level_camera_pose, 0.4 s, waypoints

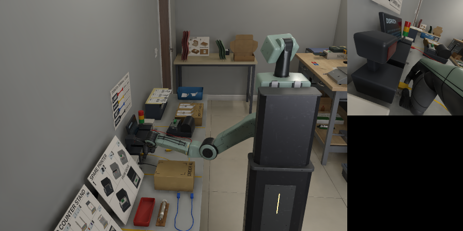R -216 1027 1702, -32 94 11, 21 -4 98, 4, tips 20 39 128, 24 71 131, 8 54 76, -14 51 67. Base. Camera 1059, -1 40 92, 100 3 0
R446757675468594511521496598004t500500500i500500500m500500500r500500500 B500500500

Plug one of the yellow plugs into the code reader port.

R444756675468594511521496598000t506520490i504481488m500499501
